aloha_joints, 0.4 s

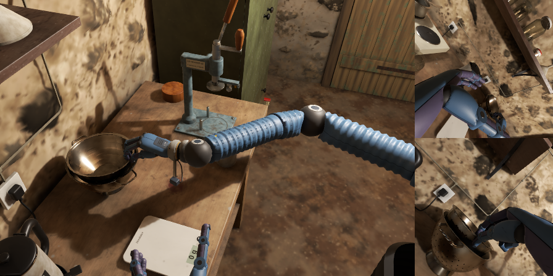R joints 94 28 -78 82 8 -52 73, 1057 -69 1031, 74 2 -68, 68 6 74, 3, tips 16 34 144, 23 51 142, 7 52 142, -9 36 58. L joints 62 34 1 120 50 -83 119, 736 309 1283, 56 -82 7, -79 -51 33, 116, tips 15 27 139, 23 -111 142, 6 -111 142, -11 -111 137. Torso joints 236. Camera 566 615 1864, 23 -70 -68, -95 -32 1
[1.080, 0.589, 0.013, 2.093, 0.864, -1.443, 2.069, 1.00, 0.015, 0.027, 0.139, 0.023, -0.111, 0.142, 0.006, -0.111, 0.142, -0.011, -0.111, 0.137, 1.640, 0.480, -1.367, 1.430, 0.147, -0.916, 1.274, 0.02, 0.016, 0.034, 0.144, 0.023, 0.051, 0.142, 0.007, 0.052, 0.142, -0.009, 0.036, 0.058, 0.236]

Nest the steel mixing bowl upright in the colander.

[1.080, 0.589, 0.014, 2.093, 0.864, -1.444, 2.069, 1.00, 0.015, 0.027, 0.139, 0.023, -0.111, 0.142, 0.006, -0.111, 0.142, -0.011, -0.111, 0.137, 1.664, 0.484, -1.370, 1.439, 0.236, -0.942, 1.222, 0.05, 0.015, 0.031, 0.144, 0.023, 0.052, 0.142, 0.008, 0.052, 0.142, -0.009, 0.036, 0.058, 0.236]
